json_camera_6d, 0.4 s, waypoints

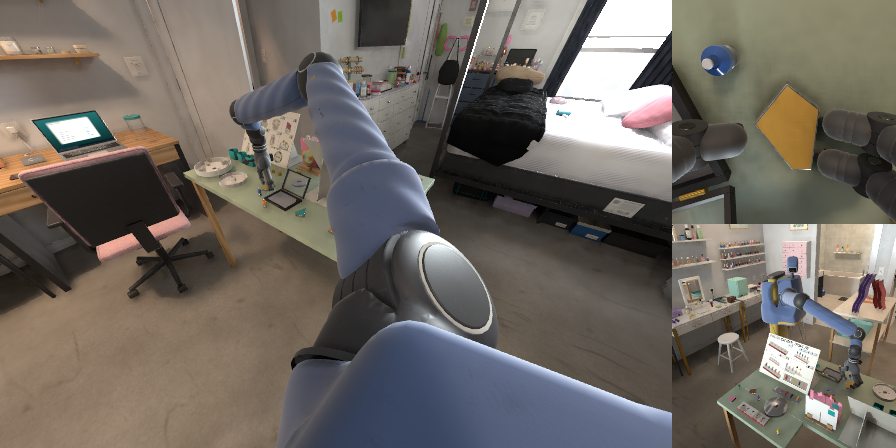R -333 -188 1101, 1 77 64, -46 -56 69, 49, tips 0 -37 160, 15 35 162, -15 35 162. Base. Head -66 39. Camera 1375, 0 -77 -64
{"arm": {"position": [-0.333, -0.188, 1.101], "rotation": [-0.889, 0.298, -0.348, -0.458, -0.564, 0.687], "gripper": 0.049, "thumb": [0.000, -0.037, 0.160], "index": [0.015, 0.035, 0.162], "middle": [-0.015, 0.035, 0.162]}, "base": [0.000, 0.000, 0.000], "head": [-1.150, 0.681]}

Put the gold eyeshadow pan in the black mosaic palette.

{"arm": {"position": [-0.334, -0.180, 1.107], "rotation": [-0.889, 0.296, -0.350, -0.458, -0.566, 0.685], "gripper": 0.049, "thumb": [0.000, -0.037, 0.161], "index": [0.015, 0.035, 0.162], "middle": [-0.015, 0.035, 0.162]}, "base": [0.000, 0.000, 0.000], "head": [-1.149, 0.681]}
